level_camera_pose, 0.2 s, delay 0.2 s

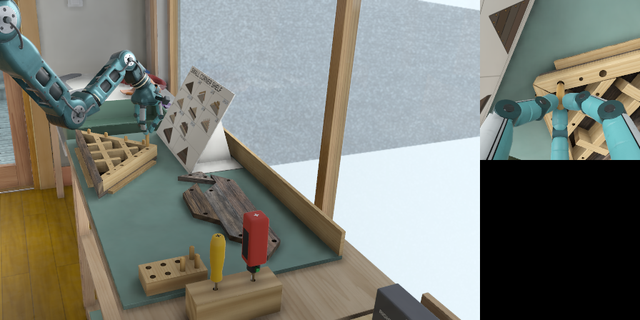R -287 592 1625, 0 100 0, -92 0 -40, 6, tips 0 -11 152, 11 6 152, -9 5 152. Base. Camera 725, 2 39 92, 100 -4 0
R428648656500600500408500460006t500500500i500500500m500500500 B500500500

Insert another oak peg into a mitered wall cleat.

R428651656501600501408502460000t500515491i481487486m520488485
